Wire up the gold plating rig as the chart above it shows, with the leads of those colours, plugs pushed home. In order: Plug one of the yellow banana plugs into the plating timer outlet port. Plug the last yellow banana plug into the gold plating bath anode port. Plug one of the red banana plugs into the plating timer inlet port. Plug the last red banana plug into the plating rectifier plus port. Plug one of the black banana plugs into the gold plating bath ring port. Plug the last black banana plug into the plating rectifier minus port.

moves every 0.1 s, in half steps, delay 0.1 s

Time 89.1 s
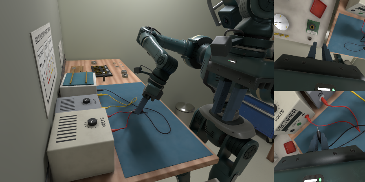C524 R502587385456588483502521598012e513525467 L545545327490599497465500594020e619515311

R497508395494470500500
R497520399496470500500
R494534407496472500500
R483546429494476500500
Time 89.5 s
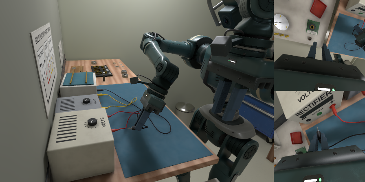C524 R502591365461588472483524596012e518532453 L545545327490599497465500594020e619515311

R474552454496482500500
R468542476498490501500
R471528488498494501500
R483512496
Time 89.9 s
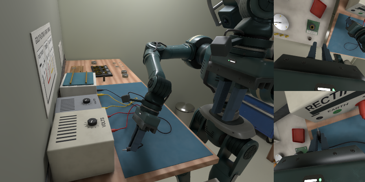C524 R496601355465587465472526592012e520540449 L545545327490599497465500594020e619515311

R494504500
R498500501
hold
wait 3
R494504507
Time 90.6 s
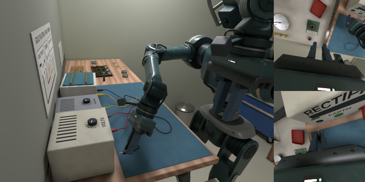C524 R496601355465587464472526592012e520540449 L545545327490599497465500594020e619515311

R486506513501498497500
R484506509
R486502504
R488500498
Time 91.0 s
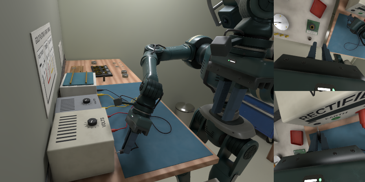C524 R493602357466587465471526592012e519541450 L545545327490599497465500594020e619515311

R488500497
R487500495
R482500494
R480498493501500502500
